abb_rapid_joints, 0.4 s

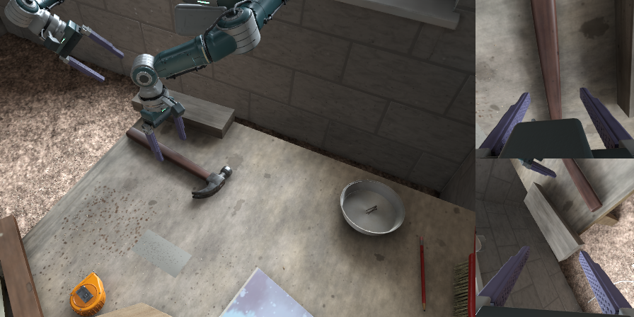R joints 64 44 -54 72 -69 106 -13, 324 -169 172, -37 57 -73, 54 -51 -67, 80. L joints 84 3 -108 59 -92 78 140, 404 65 52, 3 16 -99, -99 13 -1, 80. Torso joints 509. Camera 902 518 793, -56 -29 -77, -46 89 1
T_ROB_R: MoveAbsJ [63.9,44.2,-53.6,71.9,-69.5,106.4,-12.7], vmax, fine, tool0;
T_ROB_R: g_MoveTo 80.0;
T_ROB_L: MoveAbsJ [83.9,3.4,-107.8,59.0,-92.5,78.1,140.4], vmax, fine, tool0;
T_ROB_L: g_MoveTo 80.0;
Set_torso [509.1];

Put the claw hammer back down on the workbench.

T_ROB_L: MoveAbsJ [93.8,13.4,-104.6,82.8,-89.2,84.9,151.9], vmax, fine, tool0;
